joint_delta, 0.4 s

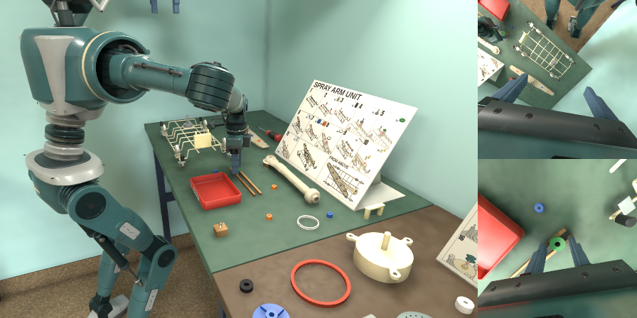R joints 82 90 -106 123 -104 70 -87, 311 -392 22, 1 0 -100, 84 54 0, 43. L joints 141 3 -92 66 -42 111 -109, 351 -27 493, 0 2 -100, -1 100 2, 110. Torso joints 390. Base. Camera -358 -994 466, 68 60 -42, 66 -75 0

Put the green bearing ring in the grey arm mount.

R497497498498497497503460 L500499500499500500500500 B500500500
